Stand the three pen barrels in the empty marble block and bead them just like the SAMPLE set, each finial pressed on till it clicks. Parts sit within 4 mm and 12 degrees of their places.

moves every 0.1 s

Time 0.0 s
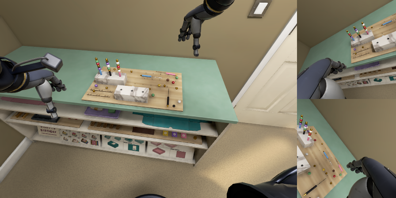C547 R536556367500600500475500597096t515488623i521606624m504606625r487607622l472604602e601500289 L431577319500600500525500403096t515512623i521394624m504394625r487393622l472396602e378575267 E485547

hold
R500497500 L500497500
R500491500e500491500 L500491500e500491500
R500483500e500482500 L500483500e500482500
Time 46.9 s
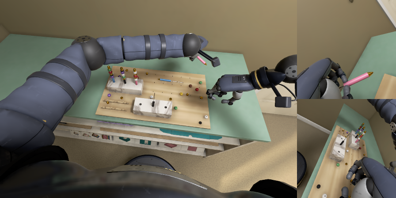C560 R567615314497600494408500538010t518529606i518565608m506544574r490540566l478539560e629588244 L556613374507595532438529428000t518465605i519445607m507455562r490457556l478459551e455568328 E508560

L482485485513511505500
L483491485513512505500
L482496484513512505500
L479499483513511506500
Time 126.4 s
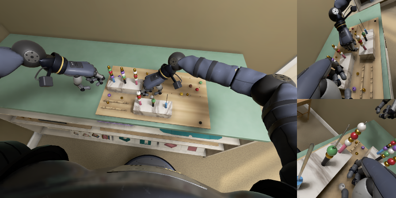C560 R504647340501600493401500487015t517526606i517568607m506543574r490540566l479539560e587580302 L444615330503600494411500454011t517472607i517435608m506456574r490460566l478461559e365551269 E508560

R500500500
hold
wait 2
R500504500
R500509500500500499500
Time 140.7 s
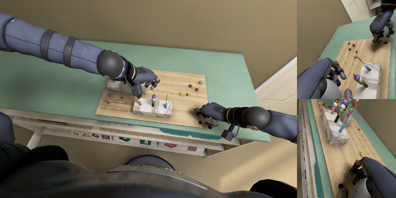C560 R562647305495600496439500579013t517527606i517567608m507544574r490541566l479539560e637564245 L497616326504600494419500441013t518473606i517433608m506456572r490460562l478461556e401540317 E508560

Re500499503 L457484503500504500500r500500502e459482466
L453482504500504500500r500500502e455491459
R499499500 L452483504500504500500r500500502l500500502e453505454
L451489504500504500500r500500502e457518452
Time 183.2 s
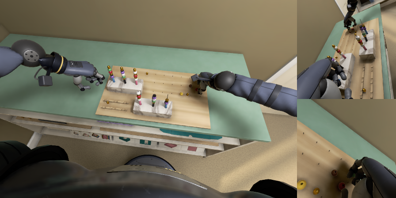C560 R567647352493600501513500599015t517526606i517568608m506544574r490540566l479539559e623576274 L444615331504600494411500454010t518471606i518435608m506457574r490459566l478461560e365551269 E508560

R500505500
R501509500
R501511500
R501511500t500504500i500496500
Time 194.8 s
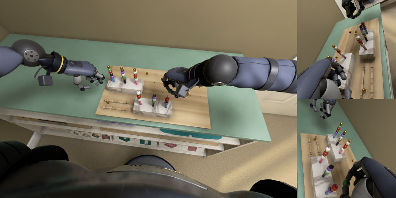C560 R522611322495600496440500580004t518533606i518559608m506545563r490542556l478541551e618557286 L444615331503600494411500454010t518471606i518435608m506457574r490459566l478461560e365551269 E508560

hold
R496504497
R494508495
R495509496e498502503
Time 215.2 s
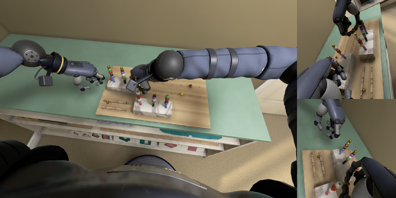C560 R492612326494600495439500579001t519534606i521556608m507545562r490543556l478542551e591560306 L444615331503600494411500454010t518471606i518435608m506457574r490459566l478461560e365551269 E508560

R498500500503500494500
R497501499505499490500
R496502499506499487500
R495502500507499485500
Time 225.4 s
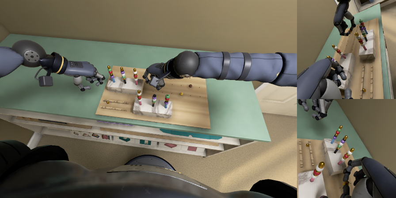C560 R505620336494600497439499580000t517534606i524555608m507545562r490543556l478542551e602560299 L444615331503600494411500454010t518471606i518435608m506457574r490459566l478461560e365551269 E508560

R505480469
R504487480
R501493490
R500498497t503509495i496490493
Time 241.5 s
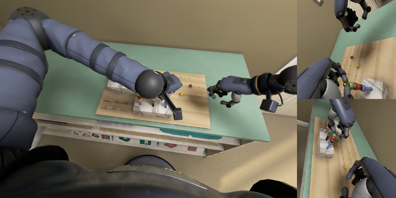C560 R567615314495600495427500568009t518530606i518564608m506544574r490540566l479539560e638551242 L519617322491598519420504440001t518466606i519443608m506455563r490457556l478458551e431552329 E508560

L501499497500500504500
L501498497500500505500
L501498497500500505500t501491496i501510495
L500499498t501494497i500507496r499499499
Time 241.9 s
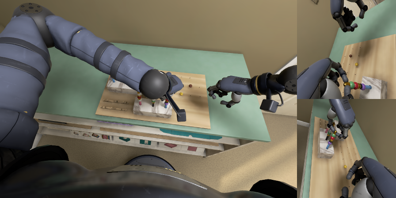C560 R567615314495600494427500568009t518530606i518564608m506544574r490540566l479539560e638551242 L519616321485597519420499440001t519466606i520443608m506455563r490457556l478458551e434550329 E508560

L500501499t500496498i499506497
L499502500i500506497
Lt500496499i501504498
L500502500t500499499i500501499
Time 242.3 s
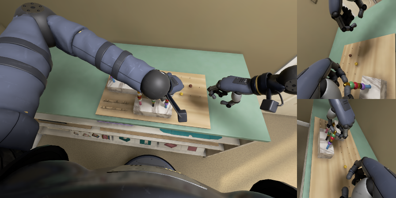C560 R567615314495600494427500568009t518530606i518564608m506544574r490540566l479539560e638551242 L519616321484597519420499440002t519466606i518443608m506455563r489457555l478458551e435550329 E508560

Lt500501500i500499500
Lt500502500i500498500
Lt500504501i500497500
Lt500505501i500496500
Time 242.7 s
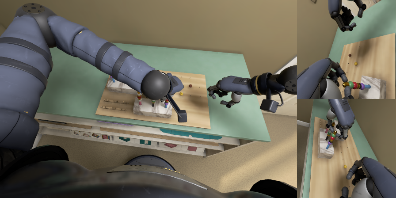C560 R567615314495600494427500568009t518530606i518564608m506544574r490540566l479539560e638551242 L519617321484597519420499440005t519468606i518441608m506455563r489457555l478458551e435550329 E508560

Lt499503500i499494500m500501505r500500503l501502503
Lt499500500i499496500m500502507r500501504l500501503
Lm500502508r500502507l501502506
Lm500500506r500501504l500500504
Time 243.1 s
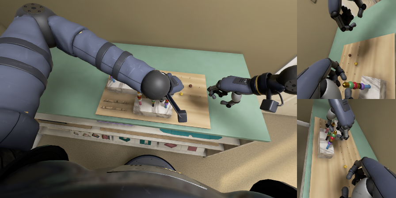C560 R567615314495600494427500568009t518530606i518564608m506544574r490540566l479539560e638551242 L519617321484597519420499440009t518471607i517436608m506457570r490458560l478460555e435550329 E508560

hold
Lm500500502r500500502l500500502
hold
Lm500500501r500500502
Ll501500501
L499498500r500501501
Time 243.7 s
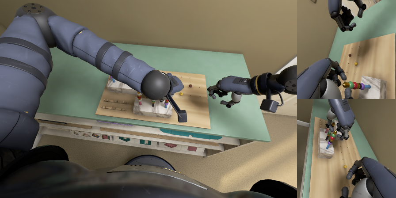C560 R567615314495600494427500568009t518530606i518564608m506544574r490540566l479539560e638551242 L519617321484597519420499440009t518470607i517435608m506457574r490458565l478461559e435550329 E508560

L498492501e499492499
L496486503r500501501e493488499
L488486503499501499500e480488497
L476490503498502498500
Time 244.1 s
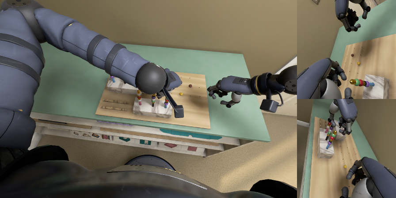C560 R567615314495600494427500568009t518530606i518564608m506544574r490540566l479539560e638551242 L516612322485597518420499440009t518470607i517435608m506457574r490460566l479460559e431547329 E508560

L463491505496503497500
L454489506494503497500
L449488506494504496500
L448488506494504496500t499504500i499496500e429493458
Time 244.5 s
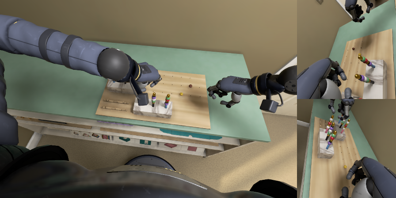C560 R567615314495600494427500568009t518530606i518564608m506544574r490540566l479539560e638551242 L499608324491599512417499444009t518470607i517435608m506457574r490460566l479460559e405545319 E508560

L448487506493504496500t499511500i499488499e436493451
L449487506493504496500t498512501i499487499e441497446
L449487507494504496500t498509501
L449487507494504496500t499505500
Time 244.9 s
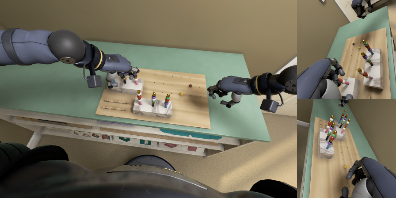C560 R567615314495600494427500568009t518530606i518564608m506544574r490540566l479539560e638551242 L474602327498600502413500450029t516483608i516422607m506457574r490460566l479460559e379543296 E508560

L451488507494504496500
L456489506494503497500
L467492504495503498500
L479495503497502499500
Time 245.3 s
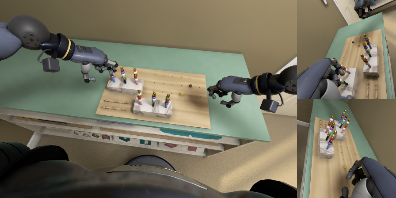C560 R567615314495600494427500568009t518530606i518564608m506544574r490540566l479539560e639551242 L458597329504600495411501454030t516485607i516421607m506457574r490460566l479460559e369548278 E508560

L490498502
hold
L500500500
hold
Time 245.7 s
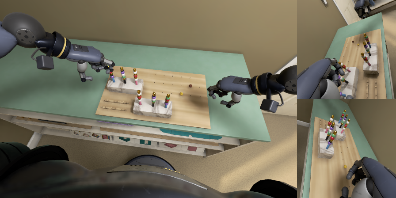C560 R567615314495600494427500568009t518530606i518564608m506544574r490540566l479539560e638551242 L456597329503600494411500454030t516485607i516421607m506457574r490460566l479460559e368548276 E508560

hold
hold
hold
hold
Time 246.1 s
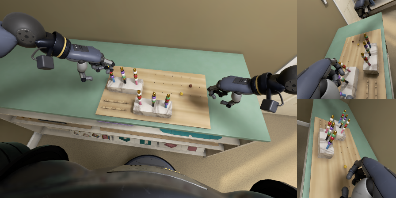C560 R567615314495600494427500568009t518530606i518564608m506544574r490540566l479539560e638551242 L456597329503600494411500454030t516485607i516421607m506457574r490460566l479460559e368548276 E508560

done
